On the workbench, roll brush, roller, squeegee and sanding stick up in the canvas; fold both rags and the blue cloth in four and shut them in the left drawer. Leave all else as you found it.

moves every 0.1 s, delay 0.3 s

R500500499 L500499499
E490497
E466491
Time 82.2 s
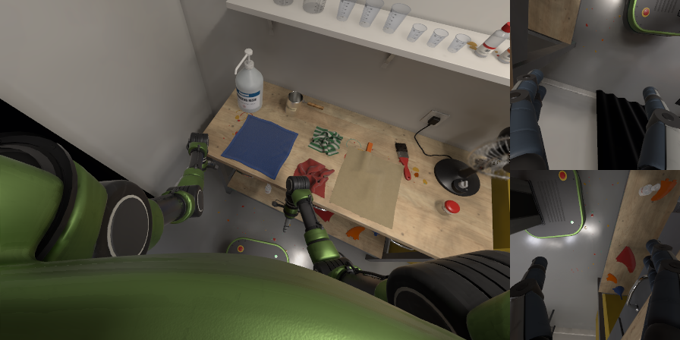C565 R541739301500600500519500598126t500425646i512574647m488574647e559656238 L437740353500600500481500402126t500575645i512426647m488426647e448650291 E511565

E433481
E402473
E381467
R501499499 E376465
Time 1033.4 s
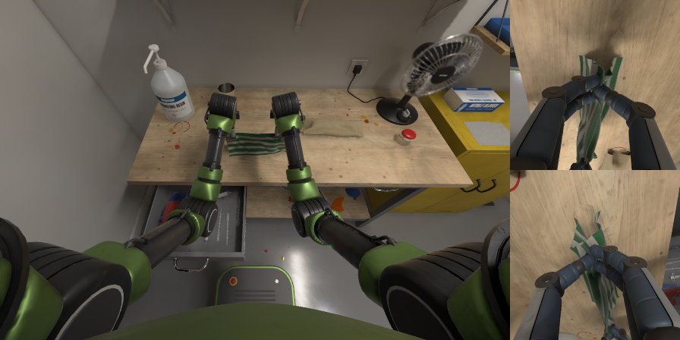C558 R528657390501600504488504401000t500493644i512502646m488503646e544642296 L477658390500600504496496600000t500507644i512498646m488496644e460642295 E500558

R500484465501500500500 L500481467501496500500
R500490463 L500488465
R500496462 L500494463500497501500
R501499462499501500500 L499499462
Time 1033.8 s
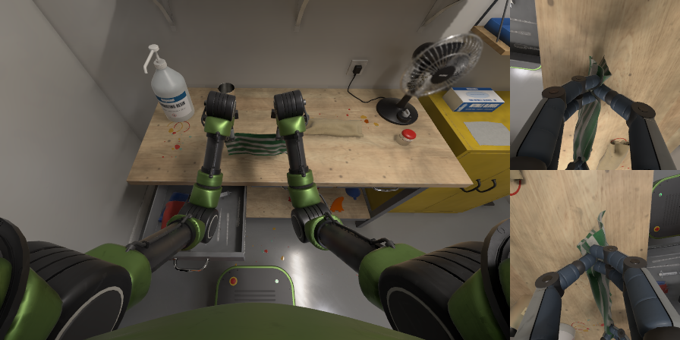C558 R528648380501600506490506401000t500493644i512502646m488503646e544644292 L477649381500600506492494599000t500507644i512498646m488496644e460644292 E500558

R501501462 L499500461499498500500
R500501462499502500500 L500501461
R500502462 L500502462
R501502463498502499500 L500502462498499500500
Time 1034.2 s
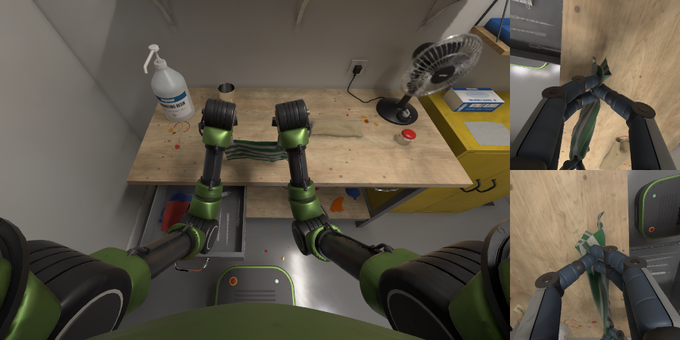C558 R528646368500600507489507401000t500493644i512502646m488503646e545648284 L477646369499600507488493599000t500507644i512498646m488496644e460648285 E500558

R501504463 L500504462498498500500
R500509465497501500500 L499508464497498500500
R500516468496501501500 L499515467497499500500
R500523474496500501500 L500523473496500500500
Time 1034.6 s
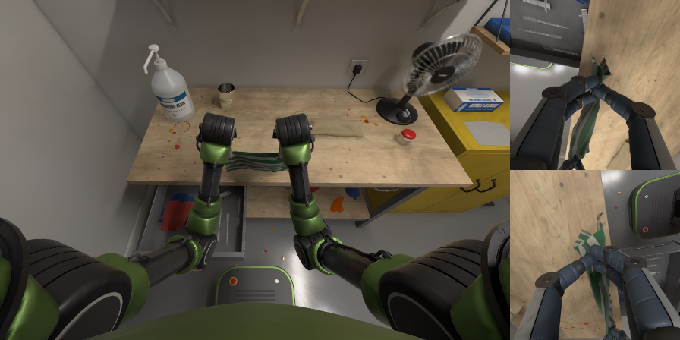C558 R528646355501600506487506401000t500493644i512502646m488503646e546652276 L477646355500600506487494599000t500507644i512498646m488496644e459652276 E500558

R500527481496500500500 L500528479496500500500
R500528489 L500529488
R500526497 L500527496
R501522501 L500522501499500499500
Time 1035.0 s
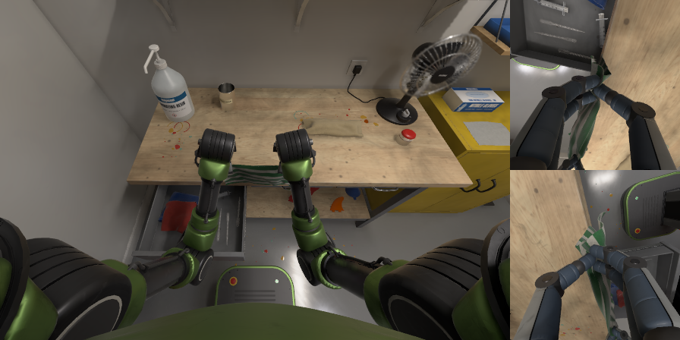C558 R528651344500600503486503401000t500493644i512502646m488503646e549655267 L477651344500600503486497599000t500507644i512498646m488496644e456655267 E500558

R501516503 L499516503
R501509502 L499509502
hold
hold
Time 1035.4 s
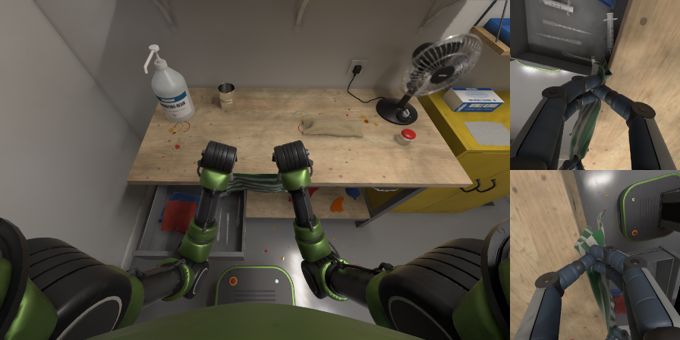C558 R528661342501600500486500401000t500493644i512502646m488503646e551657260 L477661342500600500486500599000t500507644i512498646m488496644e453657260 E500558

hold
hold
hold
hold
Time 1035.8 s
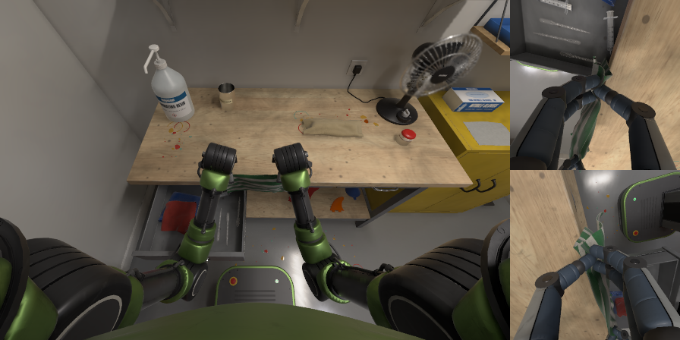C558 R528663342500600500486500401000t500493644i512502646m488503646e552657259 L477663342500600500486500599000t500507644i512498646m488496644e453657259 E500558

hold
hold
hold
hold
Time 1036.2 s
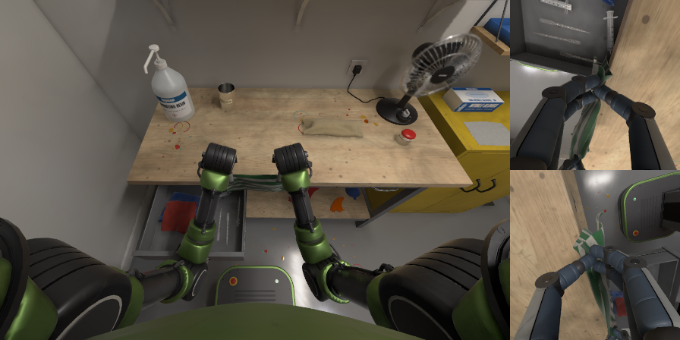C558 R528663342500600500486500401000t500493644i512502646m488503646e552657259 L477663342500600500486500599000t500507644i512498646m488496644e453657259 E500558

hold
hold
hold
R500501503 L500501504
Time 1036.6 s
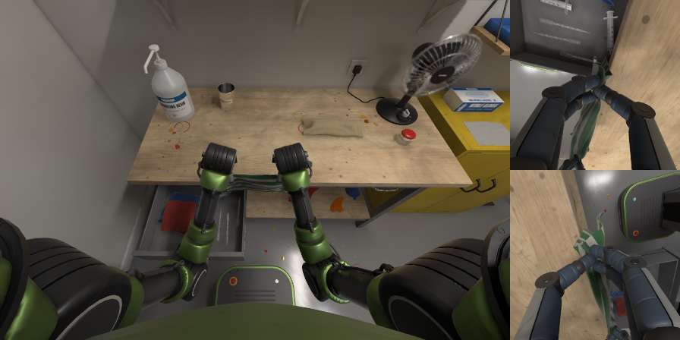C558 R528663342500600500486500401000t500493644i512502646m488503646e552657259 L477663342500600500486500599000t500507644i512498646m488496644e453657259 E500558

R500502509500499500500 L500502509500501500500
R500504515 L500504515
R500505520500498500500 L500505520500502500500
R500506523500498501500 L500506523
R500506523500498500500 L500506523501502500500
R501506523501498500500 L499506523501502501500
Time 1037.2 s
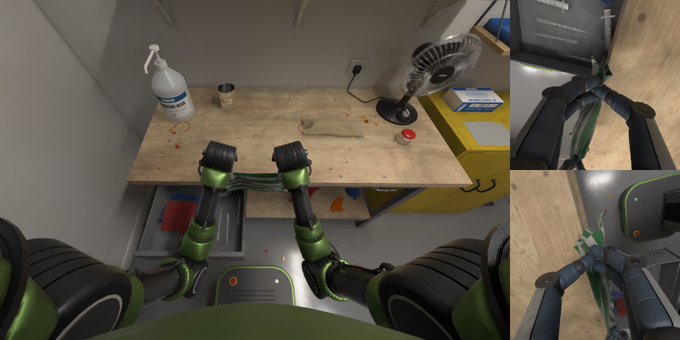C558 R528664345501600500487500401000t500493644i512502646m488503646e551657261 L477664345500600500487500599000t500507644i512498646m488496644e453657261 E500558

R500506522502498500500 L500506522502502501500
R500506523502498500500 L500506522502502500500
R500506523502498500500 L500506523502502500500
R500506523503498500500 L499506523502502500500
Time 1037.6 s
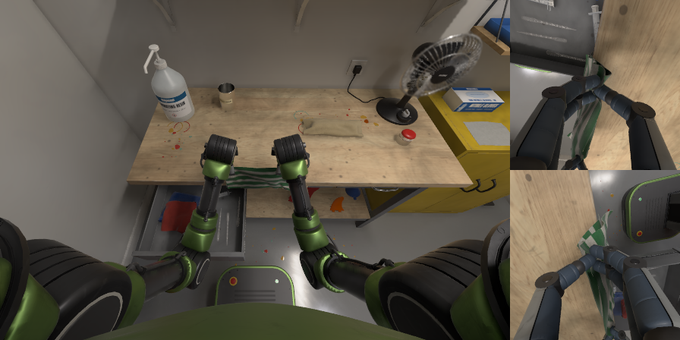C558 R528666353500600500490500401000t500493644i512501646m488503646e550655266 L477666353500600500489500599000t500507644i512498646m488496644e454655266 E500558

R500506523503498500500 L499505523503502500500
R500506523502498500500 L500505523503502500500
R500505523502498500500 L500505523503502500500
R501505523503498500500 L500505523
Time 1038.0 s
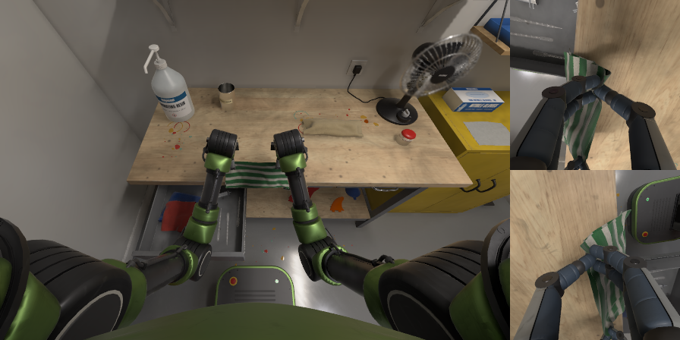C558 R528669362500600502492502400000t500493644i512501646m488503646e549654271 L477669362500600502492498600000t500507644i512498646m488496644e455654271 E500558

R501505523 L500506523502501500500
R500505523503499500500 L500505523503501500500
R500505523 L500505523503501500500
R500505523503499500500 L500505523503501500500
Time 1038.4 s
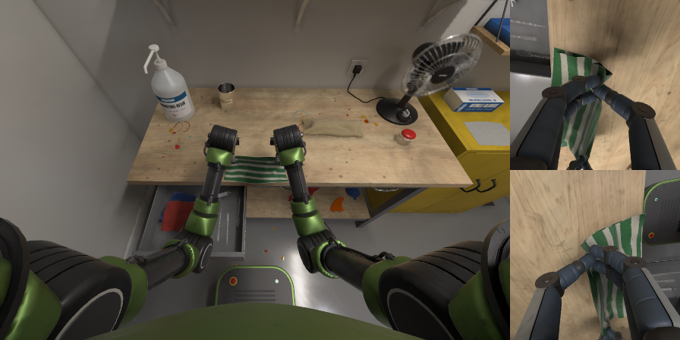C558 R528671370500600504495504400000t500493644i512501646m488503646e549653275 L477671370500600504494496600000t500507644i512498646m488496644e456653275 E500558

R500504523 L500505523
R500504523503499500500 L500505523502501500500
R500504523 L500504523503501500500
R500505523503500500500 L500504523
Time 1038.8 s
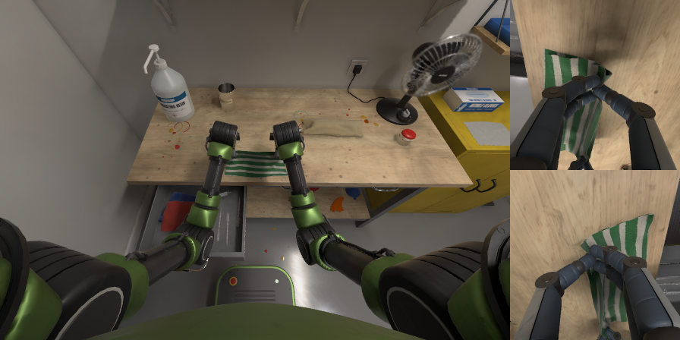C558 R528673379500600507496507400000t500493644i512501646m488503646e548651280 L477673379500600507495493600000t500507644i512498646m488496644e457651280 E500558

R500504523 L500504523503500500500
R500504523502500500500t500529481 L499504523
R500504523502500500500 L500504523502500500500
R500505523502500500500 L500505523502500500500
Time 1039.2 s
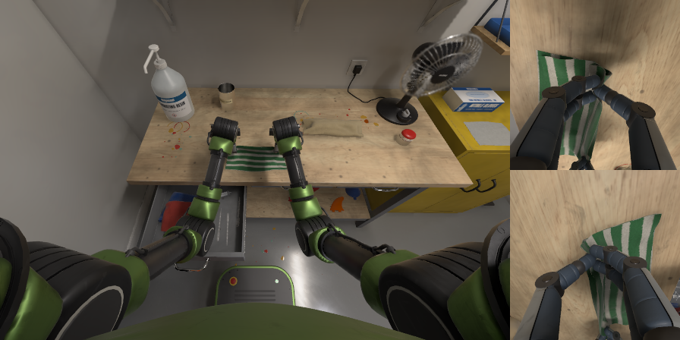C558 R528675388500600510497510401000t500493644i512501646m488503646e547648285 L477675387500600510496490599000t500507644i512498646m488496644e457648285 E500558

R500505523502500500500 L500504523502500500500
R500503521502500500500 L500504521502500500500
R501502517502500500500 L500502518502500500500
R501501513 L500502513
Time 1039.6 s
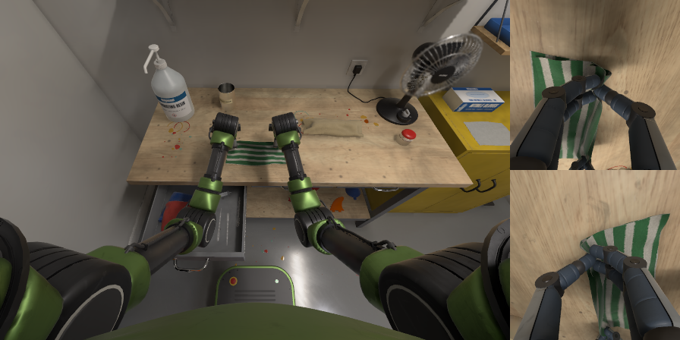C558 R528677396500599511497511401000t500493644i512501646m488503646e546645290 L477677396500599512496488599000t500507644i512498646m488496644e458645290 E500558

R500501509 L499501509
R500500505501500500500 L499500505501500500500
R500500502
hold
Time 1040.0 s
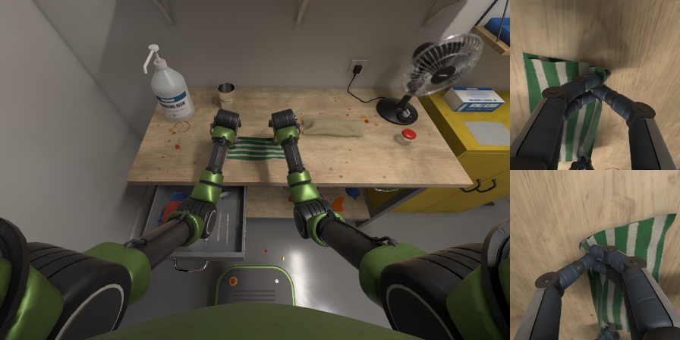C558 R528678403500599513497513401000t500493644i512501646m488503646e546642295 L477678403500599513496487599000t500507644i512498646m488496644e459642295 E500558

hold
hold
R500499499
Ri500476485m500477486 Lt500473482i500523486
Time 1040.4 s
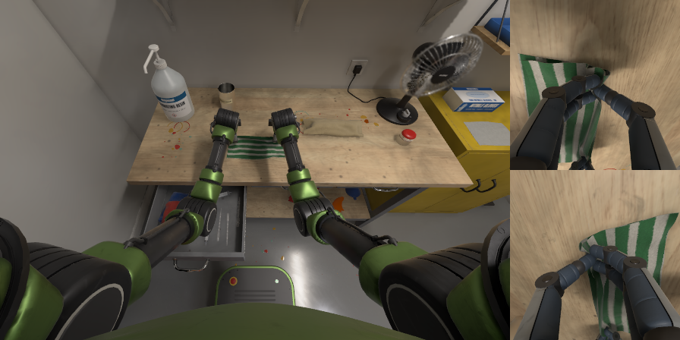C558 R528679405500599514497514401000t500493644i512501646m488503646e546642296 L477679405500599514496486599000t500507644i512498646m488496644e459642296 E500558

Rt500519488i500486491m500487491 L500500499t500482489i500513492m500510494
R500499500t500498497i500507498m500506498 L500500500t500502498i500493498m500493500
Rt500483501i500521500m500518500 Lt500517502i500479501m500481503
R500499500t500480502i500524501m500522501 L500498500t500521502i500478501m500479503
R500498500t500483503m500518502 L500498500t500518503i500481502
R500497500t500493501i500508501m500509501 L500497500t500507501i500492501m500493501
R500496500m500503501 L500496500t500501500m500498500
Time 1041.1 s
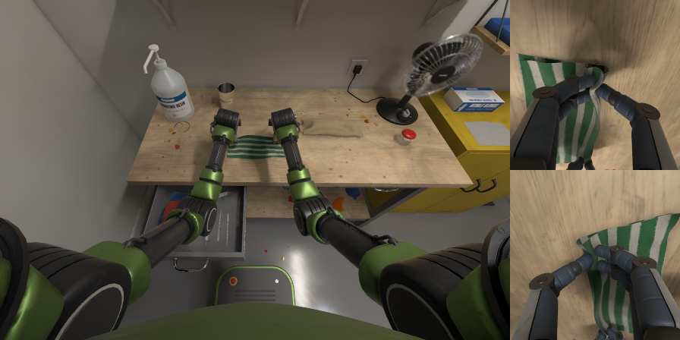C558 R528679405500599514497514401011t500484644i512513645m488513645e546642296 L477679405500599514496486599013t500516644i512486646m488485646e459642296 E500558

R500494500 L500494500
R500490499t500501500 L500490499i500501500
R500487498m500499500 L500487498
R500484497 L500484497
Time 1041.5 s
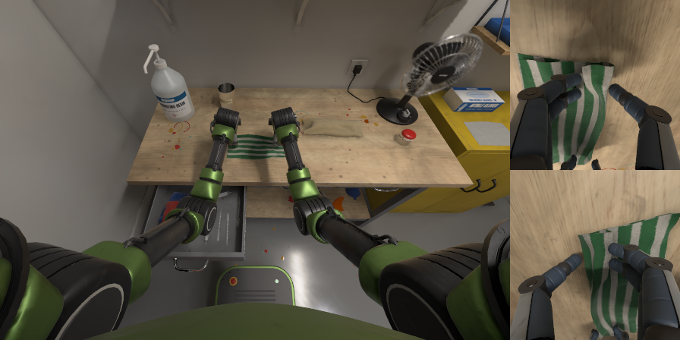C558 R528678405500599514497514401035t500473645i512526647m488526647e546641297 L477678405500599514496486599035t500527645i512474647m488475647e459641297 E500558

R500481496 L500481496
R500479495 L500479495
R500479495 L500479494
R500485496 L500485496
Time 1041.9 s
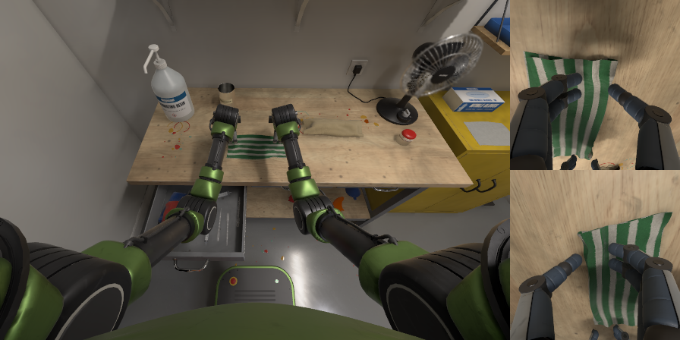C558 R528674405500599514497514401034t500474645i512525647m488525647e546641297 L476674405500599514496486599035t500526645i512475647m488475647e459641297 E500558

L500492497
hold
hold
hold
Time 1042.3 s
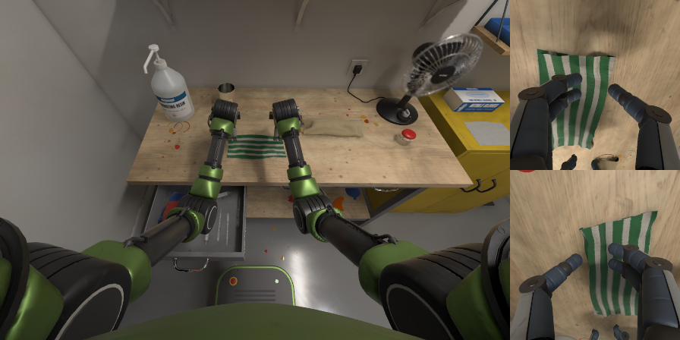C558 R528668404500599514497514401034t500474645i512525647m488525647e545641298 L477668404500599514496486599035t500526645i512475647m488475647e459641297 E500558

R498498497500504500500 L497498496500499500500
R495496496499509501500 L494496492
R491495494499514502500 L489493488499498500500
R488494493499519502500 L486492485498497500500
R487494492498521502500 L485491483498497500500
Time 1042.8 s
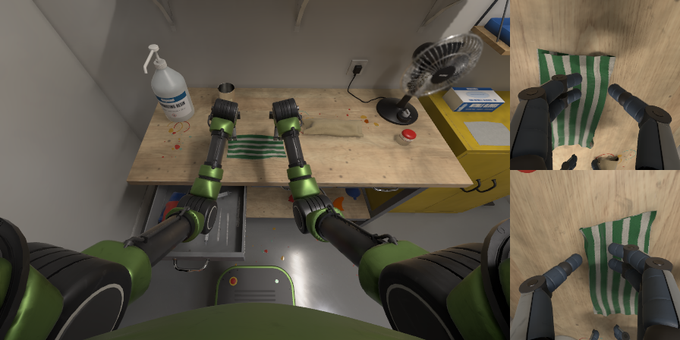C558 R528667404501599514496514401034t500474645i512525647m488525647e545641298 L476667403500599514496486599035t500526645i512475647m488475647e459641297 E500558

R487495492498522503500 L485491482498497500500
R487496492498522503500 L485492482498497500500
R487496493498522503500 L485493482498497500500
R487496493498522503500 L485493482499497500500
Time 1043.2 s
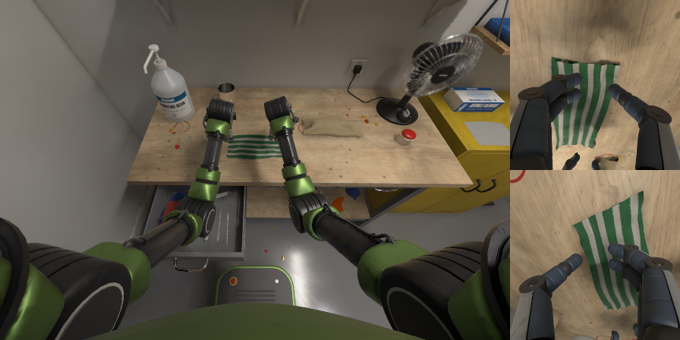C558 R524666402501599512475512404034t500474645i512525647m488525647e542639299 L472665399499599513493487599035t500526645i512475647m488475647e458643295 E500558

R487498493498522503500 L485493482499497500500
R488498494498522502500 L485494481498497500500
R488499494498522502500 L485494481498497500500
R488500495499522502500 L486495481499496500500
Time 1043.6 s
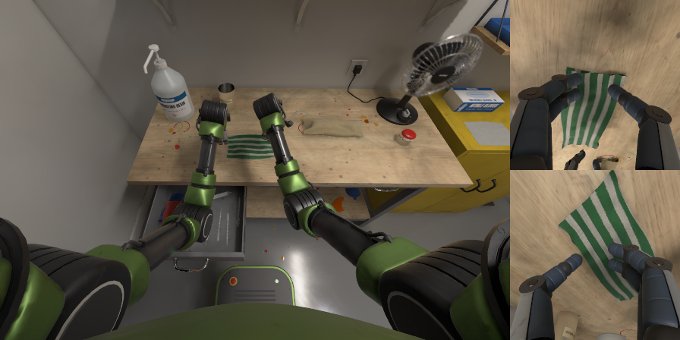C558 R520665399500600509450508414034t500474645i512525647m488525647e538637301 L467662393499599511490489599035t500526645i512475647m488475647e456645292 E500558

R487501495499522502500 L486495481500495500500
R487502495499522501500 L486495480500495500500
R488502496499522501500 L486496480499495500500
R488503495499522501500 L486496480499495500500
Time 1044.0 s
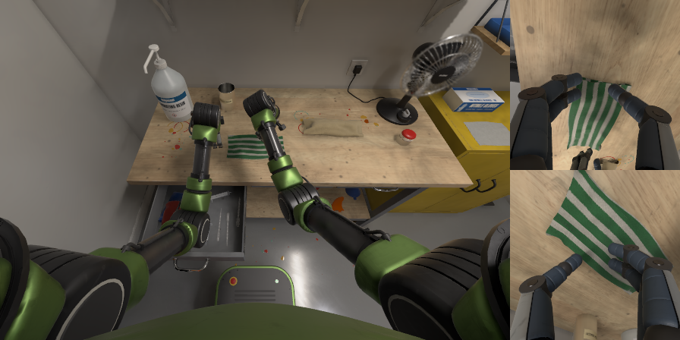C558 R515665398499600508429505430034t500474645i512525647m488525647e534633303 L462661386499600509486491599035t500526645i512475647m488475647e454647288 E500558

R488504496499522502500 L487496480500495500500
R488505496499522502500 L487497479500495500500
R488506496499522502500 L488497479500495501500
R489505496499520501500 L489498481500495501500
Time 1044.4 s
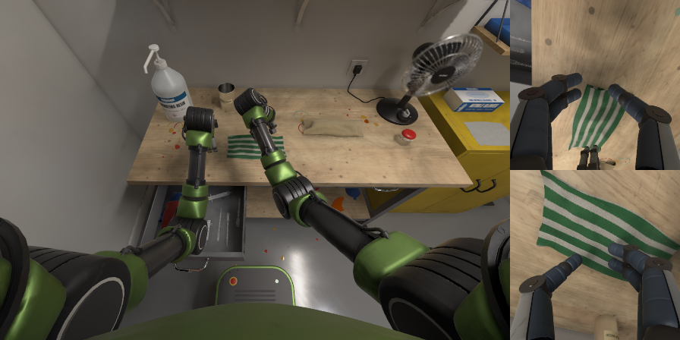C558 R511666396499600507412503452034t500474645i512525647m488525647e530629307 L456659380499600509480491597035t500526645i512475647m488475647e452649284 E500558

R491505497499518501500 L490498483500496500500
R493504498499514501500 L492498487500497500500
R495503498499510501500 L494498490
hold
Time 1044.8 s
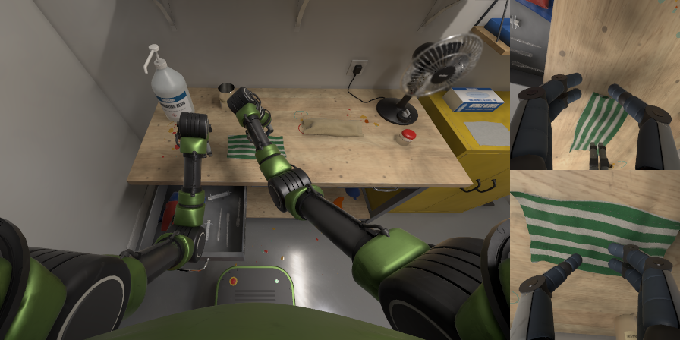C558 R506668395499600506403500477034t500474645i512525647m488525647e527624310 L452659373498600509474491596035t500526645i512475647m488475647e451652279 E500558

hold
hold
hold
hold
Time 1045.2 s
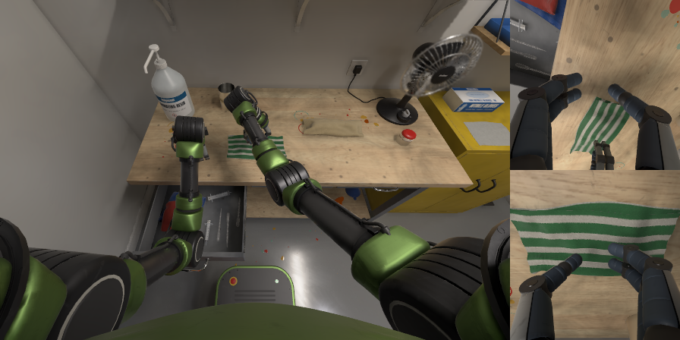C558 R504669395499600505400499490034t500474645i512525647m488525647e525620312 L449658369498600509471491595035t500526645i512475647m488475647e450653276 E500558

Rt500499500m500501500
Rt500488502i500511502m500512502
Rt500462501i500537501m500538501
Rt500439491i500555494m500554494
Rt500441482i500561482m500560481
Rt500459480i500541482m500543480
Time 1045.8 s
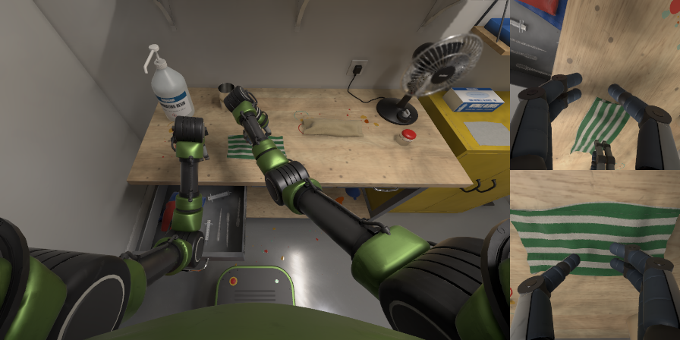C558 R504669395499600505400499490047t500467647i512532648m488532648e525620312 L449658369498600509471491595035t500526645i512475647m488475647e450653276 E500558

Rt500480486i500524485m500525485
hold
hold
R500504499500501500500
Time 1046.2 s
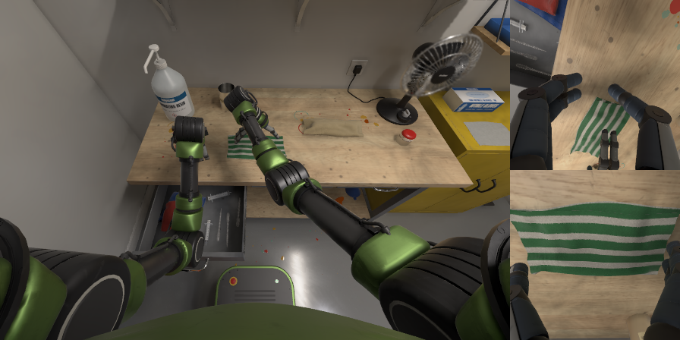C558 R504669395499600505400499490126t500402631i512595634m488596633e525620312 L449658369498600509471491595035t500526645i512475647m488475647e450653276 E500558

R500509500500502500500
R499515501500504500500
R499519501501504501500
R499522501501504501500
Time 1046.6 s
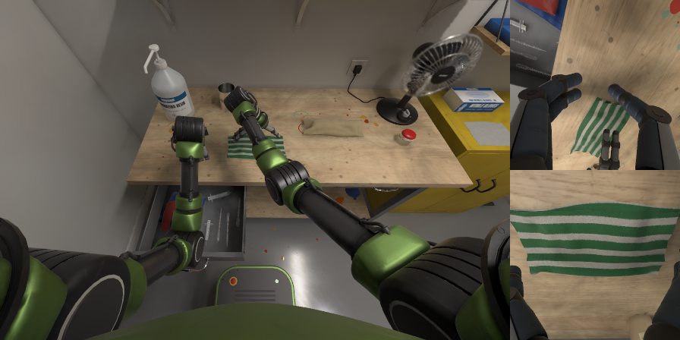C558 R504670395499600505400499491126t500399628i512602629m488602629e525620313 L449658369498600509471491595035t500526645i512475647m488475647e450653276 E500558

R500522500500504501500
R500520500500504500500
R500517500
R500513499
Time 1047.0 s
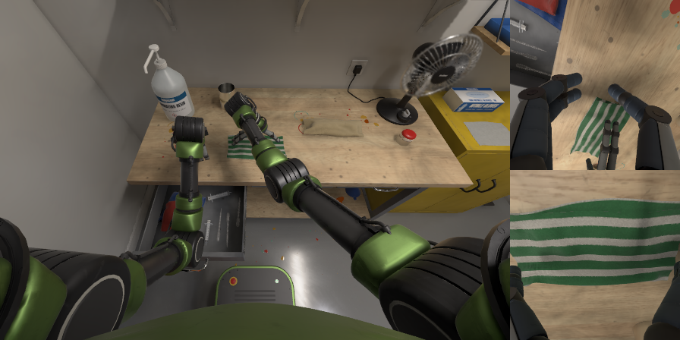C558 R503677396499600505400499496126t500399628i512602629m488603629e524618314 L449658369498600509471491595035t500526645i512475647m488475647e450653276 E500558

R500510499500501500500
R500507499
R501506498
R501505498
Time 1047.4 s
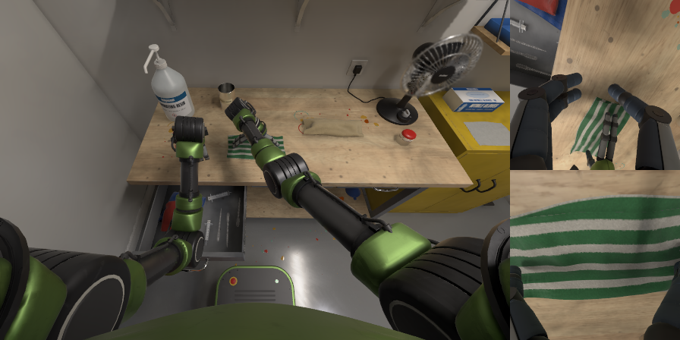C558 R503683396499600505400499499126t500399628i512602629m488603629e523615316 L449658369498600509471491595035t500526645i512475647m488475647e450653276 E500558

R501503498
hold
R501500498
hold
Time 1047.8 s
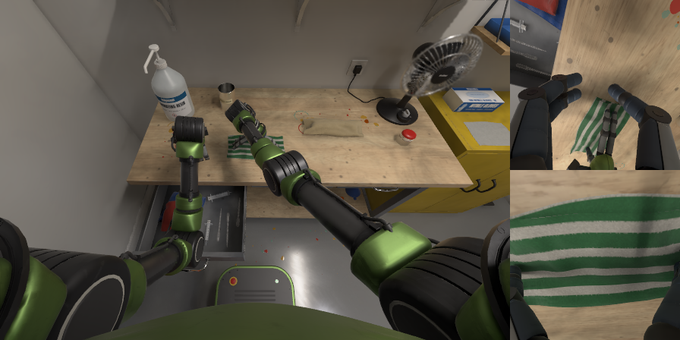C558 R503686396499600505400499499126t500399628i512602629m488603629e523613316 L449658369498600509471491595035t500526645i512475647m488475647e450653276 E500558

Rt500497498
hold
hold
Rt500501500
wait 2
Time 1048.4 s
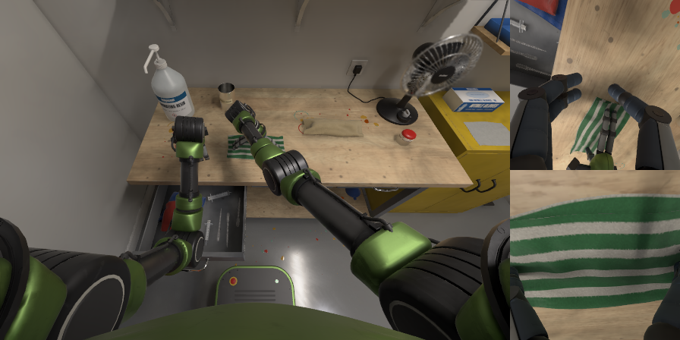C558 R503687396499600505400499499126t500396626i512602629m488603629e523613317 L449658369498600509471491595035t500526645i512475647m488475647e450653276 E500558

R502498498
R502499498
Rt500497498
Rt500496497
hold
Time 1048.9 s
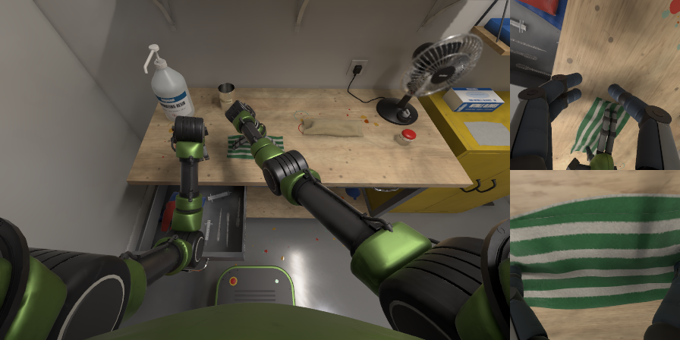C558 R503686396499600505400499499126t500399628i512602629m488603629e523613317 L449658369498600509471491595035t500526645i512475647m488475647e450653276 E500558

Rt500501500
Rt500501501
R501499498500498500500
R501499497500495500500
R501499497500491500500
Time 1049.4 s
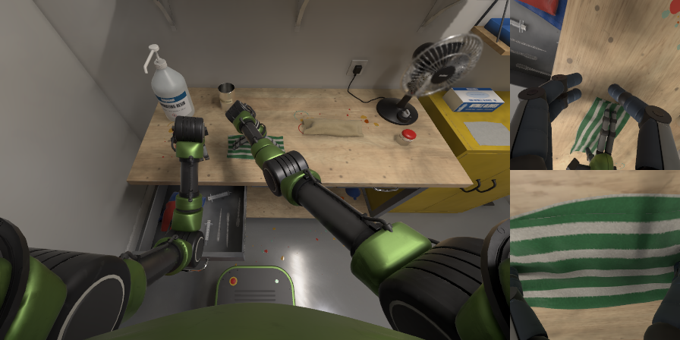C558 R503686396499600505400499499126t500397627i512602629m488603629e523614316 L449658369498600509471491595035t500526645i512475647m488475647e450653276 E500558

R501499497500487500500
R501498497499484500500
R501499497499483499500
R501499497499483499500
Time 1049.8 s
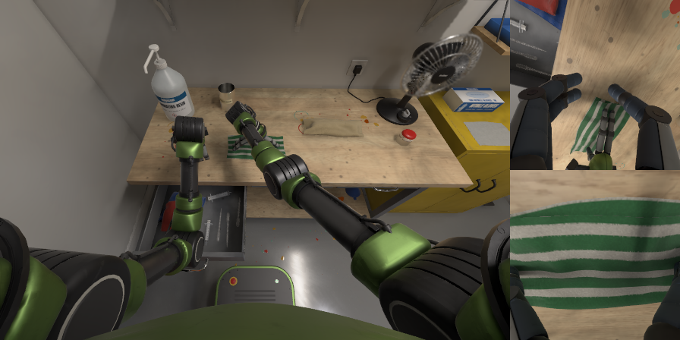C558 R503686396499600505400499492126t500397627i512602629m488603629e523616315 L449658369498600509471491595035t500526645i512475647m488475647e450653276 E500558

R501499497499483499500
R501499496499483500500
R501499497499483500500
R501499497499483500500
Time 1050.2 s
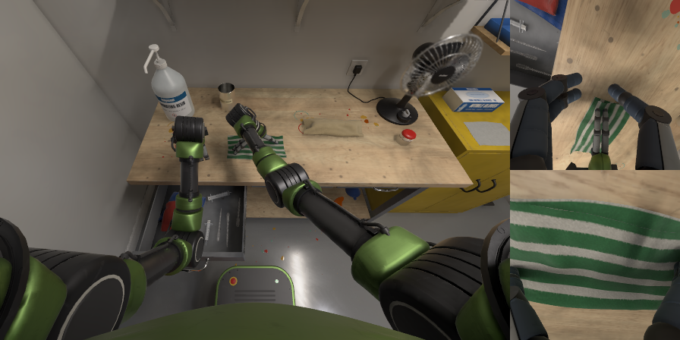C558 R503686395499600503404500472126t500397627i512602629m488603629e525621312 L449658369498600509471491595035t500526645i512475647m488475647e450653276 E500558

R501499497500483500500
R500500497500483500500
R500500497499483500500
R501499497499482500500
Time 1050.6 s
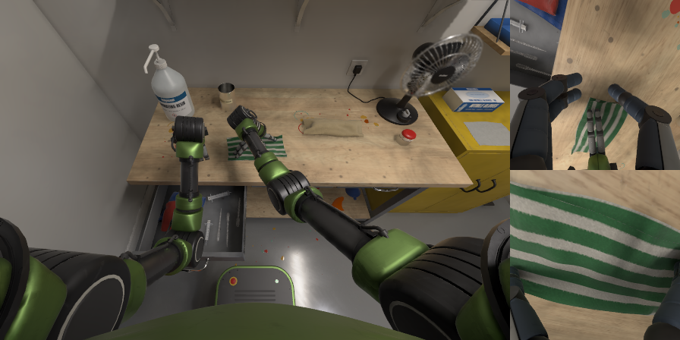C558 R503686395499600501412499453126t500397627i512602629m488603629e526626308 L449658369498600509471491595035t500526645i512475647m488475647e450653276 E500558

R501499497499482500500
R501499497500483500500
R501499497500483500500
R501499498500483500500
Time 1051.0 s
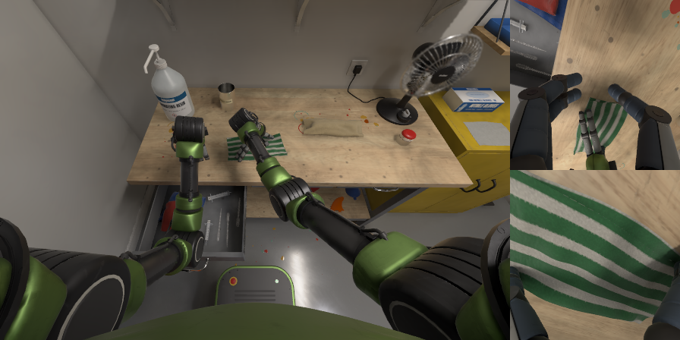C558 R503686394499600500424499435126t500397627i512602629m488603629e528630305 L449658369498600509471491595035t500526645i512475647m488475647e450653276 E500558

R501500497500483500500
R500499498500483500500
R501499497500483500500
R501499497500483500500
